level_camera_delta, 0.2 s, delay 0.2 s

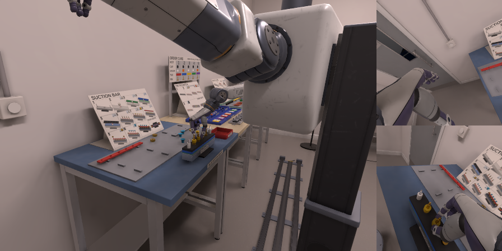R 48 318 914, 2 97 -24, -100 -1 -10, 7, tips 15 30 124, 16 59 126, 7 45 63, -10 42 56, -22 41 51. L -185 -120 509, 0 100 0, 98 0 -20, 96, tips 15 12 123, 21 -106 124, 4 -106 125, -13 -107 122, -28 -104 102. Base. Camera 1257, 0 28 96, 100 -1 0

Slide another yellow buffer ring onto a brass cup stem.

R500500500500500500497t501500500i500499500m500500500r500500500l500500500 L500500500
